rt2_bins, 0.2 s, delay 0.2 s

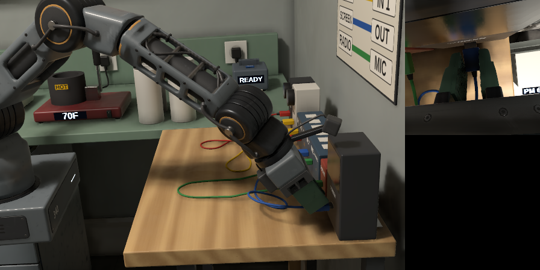R 672 -249 54, 58 -4 -81, -6 -100 1, 19. Camera 486 -998 442, 1 94 -33, 100 -4 -7

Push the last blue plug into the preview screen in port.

0 132 128 127 128 128 128 255
